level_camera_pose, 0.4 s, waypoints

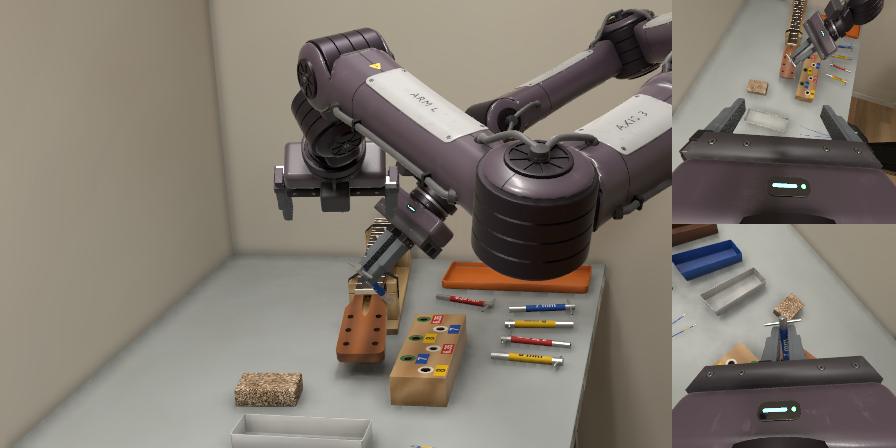R 11 531 1519, -72 66 -22, -54 -33 78, 10. L -22 367 1284, -1 68 73, 100 5 -3, 110. Camera 711, -2 29 96, 100 7 0
R503633630428566478446467578010 L495592571499568573600505497110

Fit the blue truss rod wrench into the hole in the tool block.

R509633626408537488478476595007
